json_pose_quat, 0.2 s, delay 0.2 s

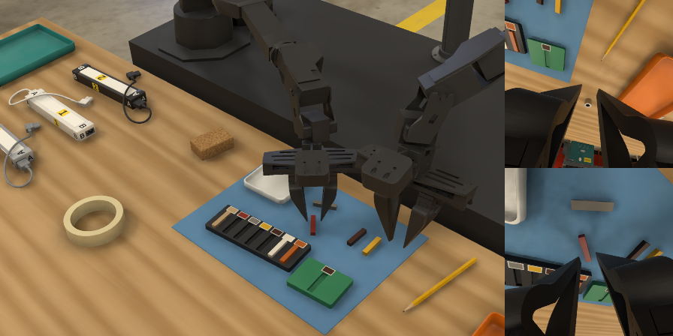R 341 96 31, 18 17 -97, -66 75 1, 20. L 381 280 130, 31 2 -95, -11 99 -1, 20. Camera 952 643 790, -52 -58 -63, -70 71 -7
{"right": {"position": [0.341, 0.096, 0.031], "rotation": [0.118, -0.352, 0.927, 0.048], "gripper": 0.020}, "left": {"position": [0.381, 0.280, 0.130], "rotation": [0.156, -0.056, 0.986, 0.003], "gripper": 0.020}}

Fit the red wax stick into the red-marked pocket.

{"right": {"position": [0.342, 0.098, 0.029], "rotation": [0.118, -0.345, 0.930, 0.048]}}
